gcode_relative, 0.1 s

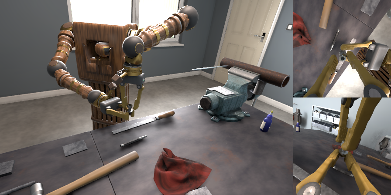R 485 324 99, 40 92 2, 92 -40 2, 15. L 483 331 143, 8 0 -100, -1 -100 0, 27. Camera 1008 524 457, -87 -22 -45, -27 96 6

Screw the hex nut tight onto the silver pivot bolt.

T1 G91 G1 X0.0 Y0.0 Z0.0 A0.0 B0.0 C0.0 S0.0
T2 G91 G1 X0.0 Y0.2 Z-0.4 A-1.0 B0.1 C12.4 S31.7
